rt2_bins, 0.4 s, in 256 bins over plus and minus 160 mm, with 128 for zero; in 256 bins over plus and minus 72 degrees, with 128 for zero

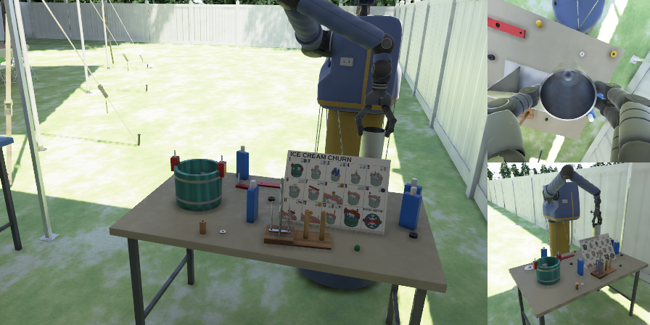R 569 138 345, 0 0 -100, -34 94 0, 86, tips 0 -57 177, 15 52 178, -15 52 178. Base. Camera 2351 190 822, -88 -32 -35, -34 94 1

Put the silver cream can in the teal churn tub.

0 143 86 182 128 128 128 135 128 128 128 128 128 128 128 128 128 128 128 128
